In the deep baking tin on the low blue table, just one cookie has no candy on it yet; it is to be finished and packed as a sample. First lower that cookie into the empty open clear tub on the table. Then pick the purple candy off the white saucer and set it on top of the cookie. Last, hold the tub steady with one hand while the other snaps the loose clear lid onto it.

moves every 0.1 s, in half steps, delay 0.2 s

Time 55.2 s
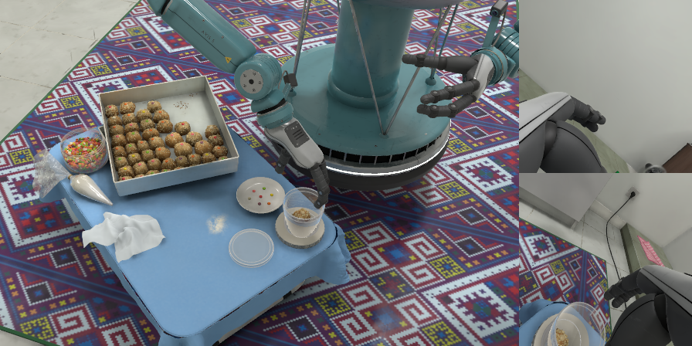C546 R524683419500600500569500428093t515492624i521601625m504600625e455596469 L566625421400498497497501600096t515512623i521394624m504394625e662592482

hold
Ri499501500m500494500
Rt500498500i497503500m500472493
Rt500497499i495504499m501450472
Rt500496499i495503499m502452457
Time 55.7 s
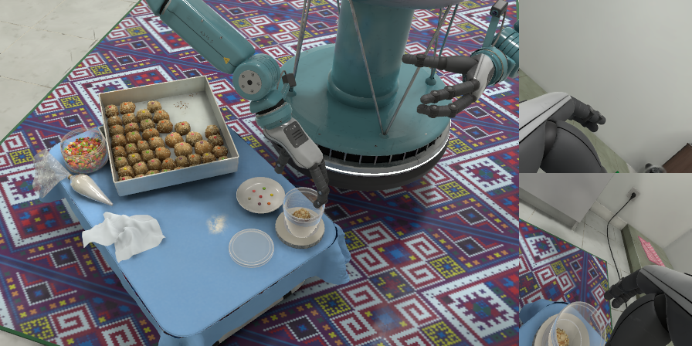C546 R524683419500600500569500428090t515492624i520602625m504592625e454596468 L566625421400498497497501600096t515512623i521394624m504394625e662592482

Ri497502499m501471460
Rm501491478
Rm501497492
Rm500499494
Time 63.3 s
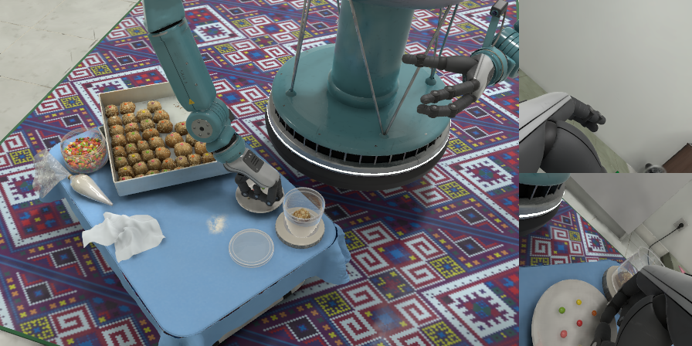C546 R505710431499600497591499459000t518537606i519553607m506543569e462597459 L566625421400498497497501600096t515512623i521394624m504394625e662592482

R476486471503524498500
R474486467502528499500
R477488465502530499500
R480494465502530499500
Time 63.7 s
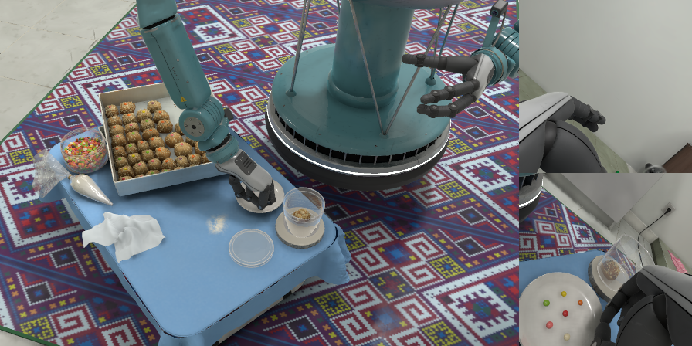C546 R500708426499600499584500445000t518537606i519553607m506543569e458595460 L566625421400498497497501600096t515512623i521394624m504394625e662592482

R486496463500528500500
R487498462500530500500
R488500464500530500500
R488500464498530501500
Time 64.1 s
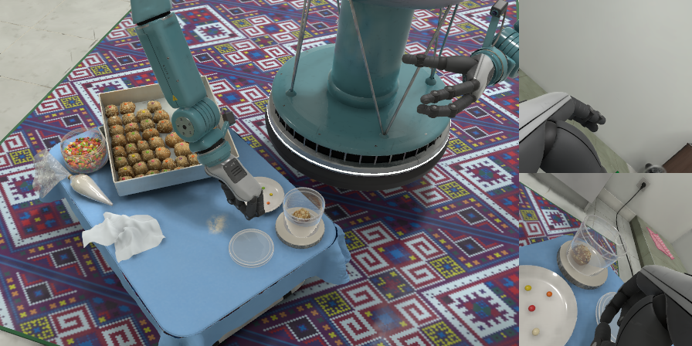C546 R496706418500600500570500429000t518537606i519553607m506543569e458596463 L566625421400498497497501600096t515512623i521394624m504394625e662592482

R490500463498530501500
R487500462500530500500i500498499
R489500461500528500500
R487500462498528501500
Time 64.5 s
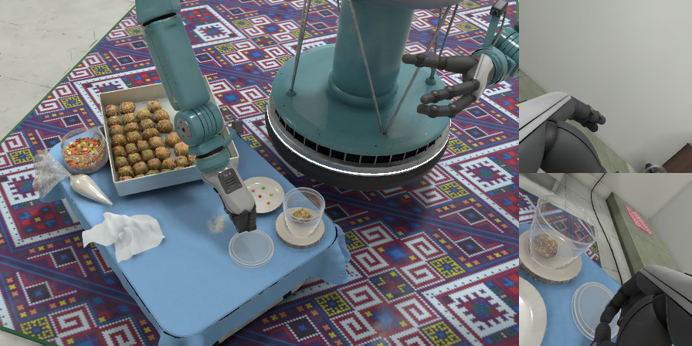C546 R494706410500600500552500415000t518537606i519553607m506543569e461600467 L566625421400498497497501600096t515512623i521394624m504394625e662592482

R491500467498526501500
R490500473500524500500
R493500478500518500500
R495502486498512501500
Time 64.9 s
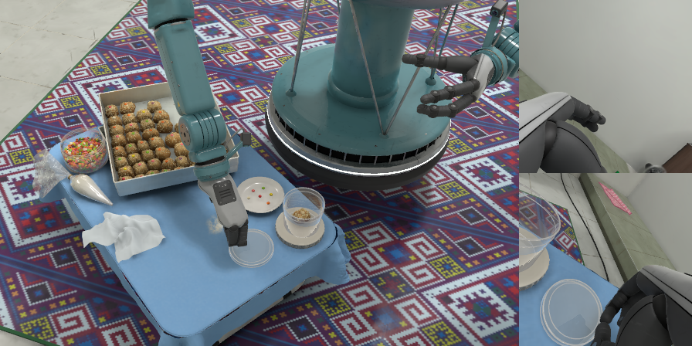C546 R492706403500600500535500406000t518537606i519553607m506543569e467604470 L566625421400498497497501600096t515512623i521394624m504394625e662592482

hold
R499500498
hold
hold
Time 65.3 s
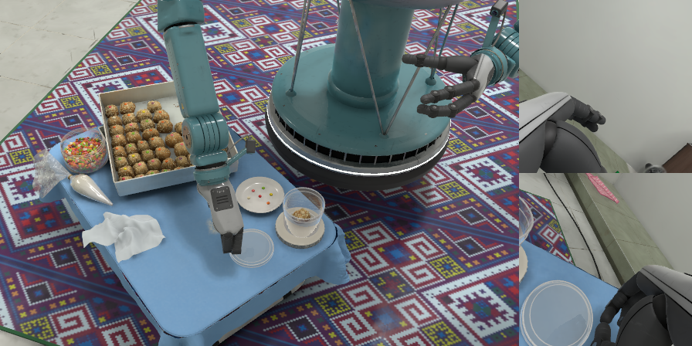C546 R491706400499600500528500404000t518537606i519553607m506543569e470606470 L566625421400498497497501600096t515512623i521394624m504394625e662592482

R503510500502500499500
R504520499
R504526499500500497500
R500526497499500498500
R498520497
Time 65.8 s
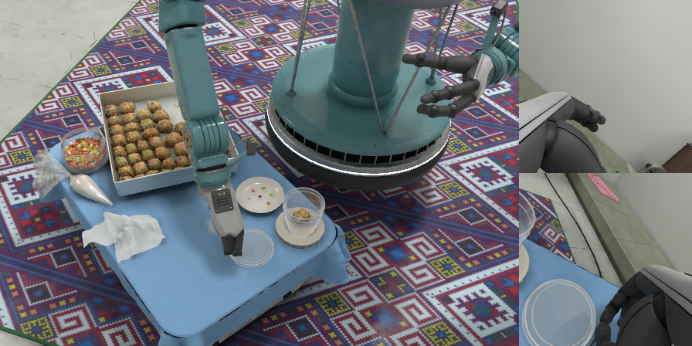C546 R491709400500600501528501404000t518537606i519553607m506543569e472605466 L566625421400498497497501600096t515512623i521394624m504394625e662592482

R499512498
R498508501
hold
hold
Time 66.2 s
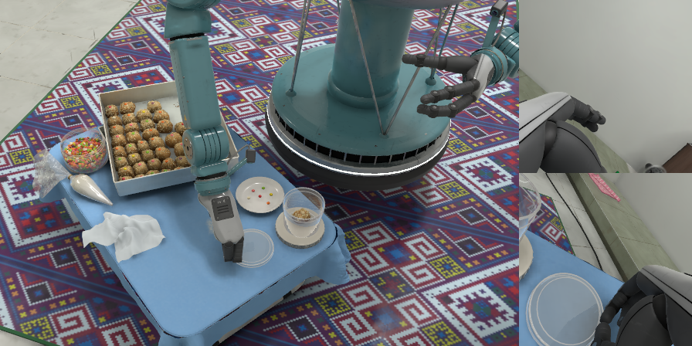C546 R491713400501600500528500404000t518537606i519553607m506543569e476605461 L566625421400498497497501600096t515512623i521394624m504394625e662592482

R500500500
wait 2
Rt500501500i500499499
Rt500499500i500499500
Ri500501500
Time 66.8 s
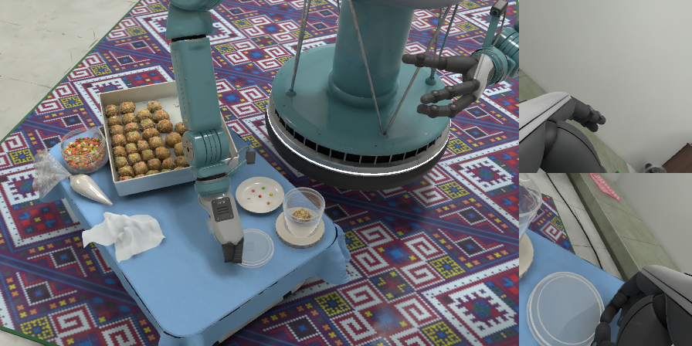C546 R491713400501600500528500404000t518537606i519553607m506543569e477605460 L566625421400498497497501600096t515512623i521394624m504394625e662592482

Rt500498500i500502500
Rt500497500i500503500
Rt500497500i499506500m500500502
Rt500499500
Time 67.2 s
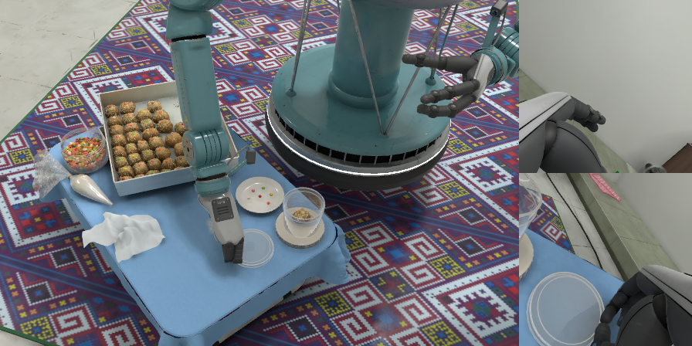C546 R491713400501600500528500404000t518535606i519555607m506543569e477605460 L566625421400498497497501600096t515512623i521394624m504394625e662592482

Rm500500502
Rm500500502
Rm500500502
Rm500500502
Rm500500502
hold
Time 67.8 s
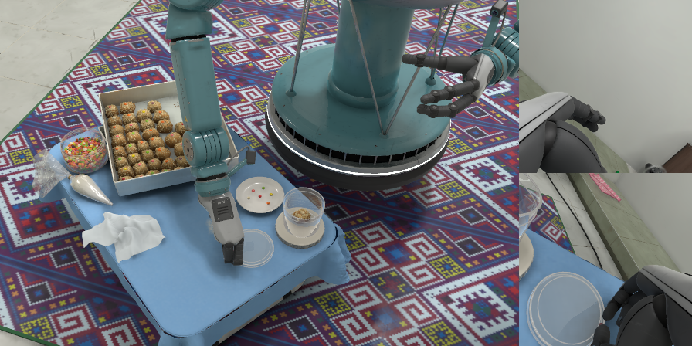C546 R491713400501600500528500404002t517534606i518560607m506543572e477605460 L566625421400498497497501600096t515512623i521394624m504394625e662592482

R508500501500502500500
R508492501500508500500
R506482501500514500500
R494472499500518500500
R493470498498522501500
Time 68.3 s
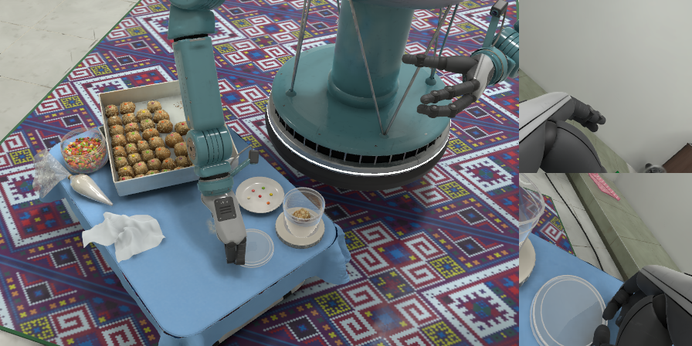C546 R493712400501600500524500403002t517534606i518560607m506543573e476607467 L566625421400498497497501600096t515512623i521394624m504394625e662592482

R492474496500522503500
R494480499500518503500
R496488501498510501500
hold
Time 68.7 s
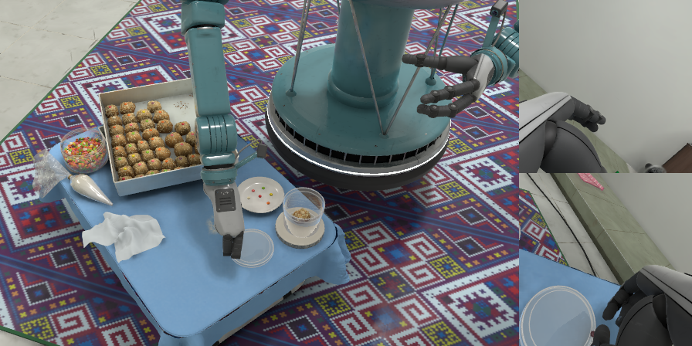C546 R491706400500600500510500400002t517534606i518560607m506543574e480611478 L566625421400498497497501600096t515512623i521394624m504394625e662592482

hold
hold
Rt500497504i499503505
Rt500487513i497515514
Rt501474518i496532517
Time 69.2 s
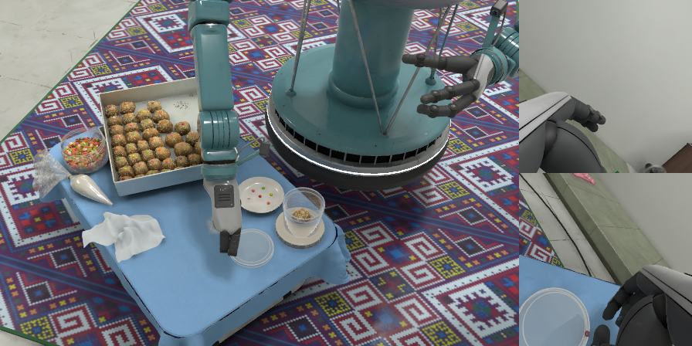C546 R491705400500600500507500400003t517534607i518560608m506543574e481611480 L566625421400498497497501600096t515512623i521394624m504394625e662592482

Rt499462514i497538511
Rt500468506i500531502m500500501
Rt498479500
Rt498490498
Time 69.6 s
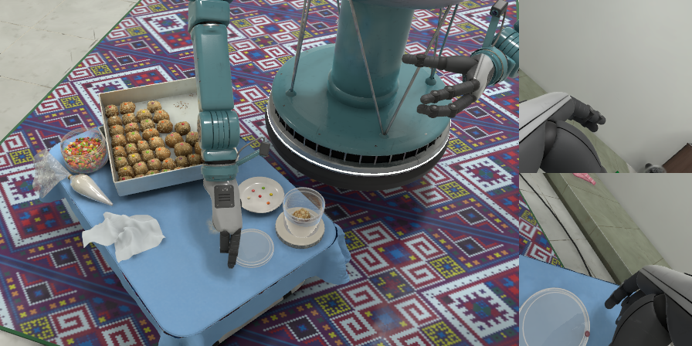C546 R491705400500600500507500400059t517498625i514600625m506543574e481611480 L566625421400498497497501600096t515512623i521394624m504394625e662592482

hold
hold
R499500498502504499500t499506501i500493502 L499506498499500498500
R499500498502508499500t500512501i500486502 L499516496499502496500
R500500500503512498500t500515501i500483502 L499526496500502493500
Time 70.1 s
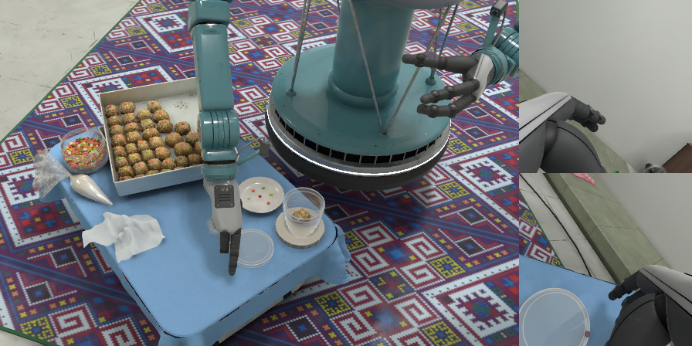C546 R491705400500600500507500400071t515488623i515605623m506543574e481612479 L566625421400498497497501600096t515512623i521394624m504394625e662592482

R501500502503514498500t500513500i500487500 L498538494500504490500
R500498497505520496500t500512500i500489500 L496550491498504487500
R499500498506522498500t500513500i500489500 L496560488498506484500
R500500500508524497500t500513500i500488500 L496566488499506481500
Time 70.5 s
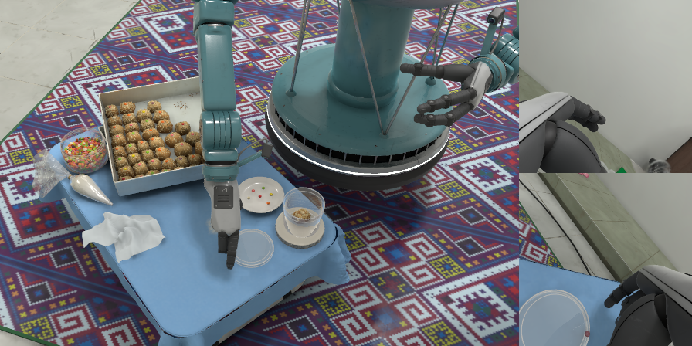C546 R491705400502600502497502400046t515505624i515587625m506543574e485612480 L566632420400504499499502600096t515512623i521394624m504394625e661594479

R500500500506526495500t500511500i500488500 L495570486500508480500
R499500498505526496500t500509500i500488500 L493570488500508480500
R499500498506524498500t500509500i500487500 L495570486497506480500
R500500500508524497500t500509500i501488500 L496572488497506480500
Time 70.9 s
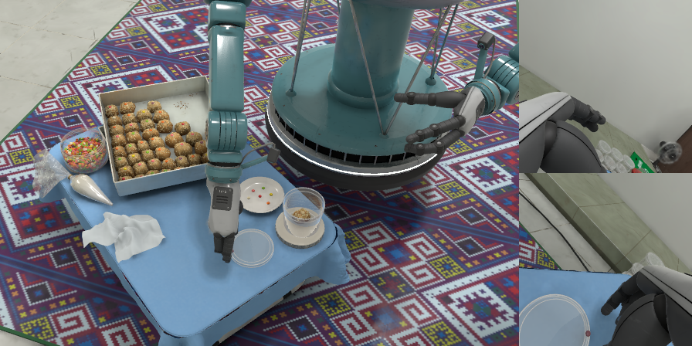C546 R491705400506600506479507402025t515518624i515573626m506543574e492613480 L565646418402517504504502600096t515512623i521394624m504394625e658599472

R500500500506526495500t500510500i500494500 L495572489499506481500
R499500498505526496500t500503499i500495499 L495572486499508481500
R499500498506524498500t501515495i502483494m500500498e515498489 L495572486497508480500
R499500498508524497500t500503500i500499500m500501500 L495570486499506478500
